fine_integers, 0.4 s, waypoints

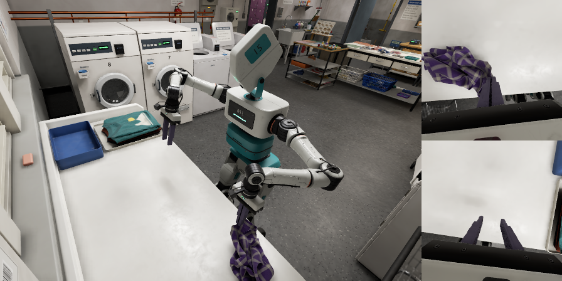R 515 -143 1055, 20 3 -98, 1 -100 -3, 50. L 452 389 938, 8 0 -100, 6 -100 0, 3. Base. Camera 916 750 1731, -50 -65 -57, -81 58 6
51510,-14299,105496,-30987,-152,-3193,5014,45164,38878,93828,31358,916,1331,260,0,0,0

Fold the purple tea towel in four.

51503,-14294,105487,-30987,-154,-3198,5014,45995,37491,102766,31110,785,4006,395,2,1,2
